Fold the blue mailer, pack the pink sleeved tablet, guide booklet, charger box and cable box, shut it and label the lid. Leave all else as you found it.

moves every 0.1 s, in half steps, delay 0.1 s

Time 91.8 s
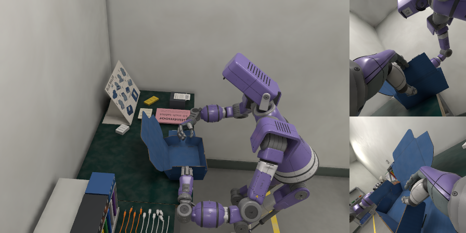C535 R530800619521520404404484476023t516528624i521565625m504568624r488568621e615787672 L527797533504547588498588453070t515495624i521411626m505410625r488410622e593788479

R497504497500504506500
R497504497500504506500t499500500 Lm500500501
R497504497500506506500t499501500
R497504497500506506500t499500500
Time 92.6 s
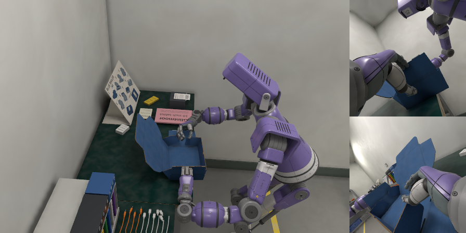C535 R528801618511523403405475483021t517531623i521566625m504567625r488567621e618789670 L528797533504547588498588453069t515495624i521411626m504411626r488410622e593788479

R496510493503514514500
R496512493503512516500i500501500
R494514496504512513500e513510487
R495512497503508508500 Lm500500499
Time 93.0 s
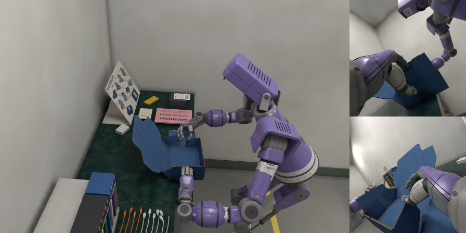C535 R527802616500525403407465491022t517530624i521567625m504567625r489566621e621792666 L528797533504547588498588453069t515495624i521411626m504411626r488410622e593788479

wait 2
Lm500499500
R498508501t498496500m500501500
R503502501t498487502i500509502m500510502r498512503 L498500501
R505494503t498470502i500525502m500524502r498525503
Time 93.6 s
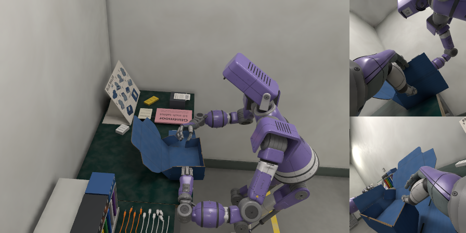C535 R526802616496526404408462493022t517530624i521567625m504568625r489565621e622793665 L528797533504547588498588453069t515495624i521411626m504411625r488410622e593788479

R507484502t498461500i500535499m500530502r499536501
R508476504t496463497i500527497m500528498r500528498 Lm500499501
R504466507t493465492r500517497
R497460509t492473491i500504499
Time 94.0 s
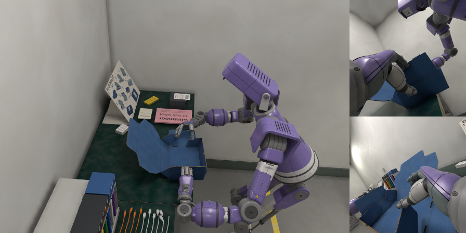C535 R527798617497526404407463493082t521503627i521601626m504599627r488601623e624791668 L527797533504547588498588453069t515495624i521411626m504411625r488410622e593788479

R490460508t498494498
R493470504t501505502
R497484503t501508503
Rt501505502
